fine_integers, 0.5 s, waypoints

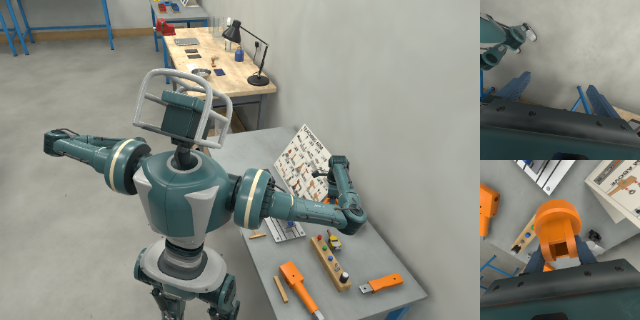R 425 -476 958, -12 -10 -99, 99 2 -12, 52. L 301 343 930, 0 0 -100, 71 70 0, 110. Base. Camera -634 -351 1956, 76 21 -62, 30 -95 5
42543,-47627,95820,-21738,-22323,2464,5196,30074,34321,93041,12060,28964,-2,11000,0,0,0

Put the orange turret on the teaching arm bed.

45977,-36988,98075,-14077,-28239,-72,4203,30026,34362,93034,12055,28952,-9,11000,3,3,-2
